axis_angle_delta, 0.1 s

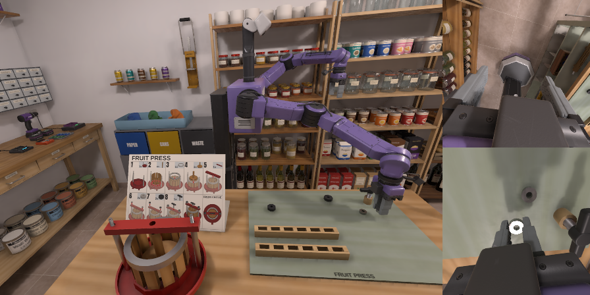R 599 -440 52, 0 0 -100, -22 98 0, 23. L 544 214 368, 0 0 -100, 22 -98 0, 94. Base. Camera 199 -1191 625, -25 88 -40, 97 24 -7

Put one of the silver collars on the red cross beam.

right position: -5.0 -2.7 2.8; rotation: -0.06 0.99 -0.16 0.2; gripper: 1.3
left position: -0.1 0.0 0.0; rotation: -0.44 -0.90 0.08 0.1
base: 0.0 0.0 0.0
